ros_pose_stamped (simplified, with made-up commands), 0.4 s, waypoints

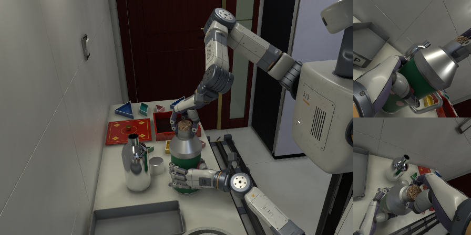R 501 -127 243, 0 0 -100, 81 -58 0, 42, tips 16 20 124, 24 76 125, 6 76 125, -10 43 56, -22 42 51. L 506 -123 113, 28 -96 -9, -96 -28 0, 96, tips 2 16 119, 21 -100 123, 4 -100 125, -14 -99 120, -31 -125 83. Base. Camera 637 697 750, -11 -87 -48, -99 15 -4
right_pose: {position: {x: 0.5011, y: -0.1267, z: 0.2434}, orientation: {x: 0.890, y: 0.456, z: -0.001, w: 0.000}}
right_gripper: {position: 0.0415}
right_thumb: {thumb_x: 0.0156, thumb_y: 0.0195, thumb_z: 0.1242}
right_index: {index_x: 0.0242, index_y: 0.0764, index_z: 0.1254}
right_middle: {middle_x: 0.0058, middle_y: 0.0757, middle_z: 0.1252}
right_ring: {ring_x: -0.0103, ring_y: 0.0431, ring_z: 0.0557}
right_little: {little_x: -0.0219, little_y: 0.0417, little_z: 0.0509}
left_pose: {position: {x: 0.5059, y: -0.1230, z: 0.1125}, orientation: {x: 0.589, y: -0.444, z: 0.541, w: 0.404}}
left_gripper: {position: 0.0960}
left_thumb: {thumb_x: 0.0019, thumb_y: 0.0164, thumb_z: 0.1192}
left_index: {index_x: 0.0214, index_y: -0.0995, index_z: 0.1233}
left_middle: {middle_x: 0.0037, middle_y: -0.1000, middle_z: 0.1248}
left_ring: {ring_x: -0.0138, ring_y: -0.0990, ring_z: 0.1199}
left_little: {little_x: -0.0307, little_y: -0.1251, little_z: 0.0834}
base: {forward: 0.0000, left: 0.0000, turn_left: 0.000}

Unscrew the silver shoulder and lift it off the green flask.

right_pose: {position: {x: 0.5004, y: -0.1284, z: 0.2436}, orientation: {x: 0.629, y: 0.778, z: 0.000, w: -0.003}}
right_gripper: {position: 0.0265}
right_thumb: {thumb_x: 0.0162, thumb_y: 0.0465, thumb_z: 0.1172}
right_index: {index_x: 0.0222, index_y: 0.0613, index_z: 0.1224}
right_middle: {middle_x: 0.0059, middle_y: 0.0618, middle_z: 0.1213}
right_ring: {ring_x: -0.0108, ring_y: 0.0437, ring_z: 0.0553}
right_little: {little_x: -0.0215, little_y: 0.0417, little_z: 0.0509}
left_pose: {position: {x: 0.5065, y: -0.1230, z: 0.1123}, orientation: {x: 0.590, y: -0.442, z: 0.540, w: 0.406}}
left_gripper: {position: 0.0862}
left_thumb: {thumb_x: 0.0000, thumb_y: -0.0095, thumb_z: 0.1228}
left_index: {index_x: 0.0199, index_y: -0.0759, index_z: 0.1243}
left_middle: {middle_x: 0.0038, middle_y: -0.0877, middle_z: 0.1249}
left_ring: {ring_x: -0.0125, ring_y: -0.0772, ring_z: 0.1198}
left_little: {little_x: -0.0310, little_y: -0.1253, little_z: 0.0828}
base: {forward: 0.0000, left: -0.0002, turn_left: 0.000}
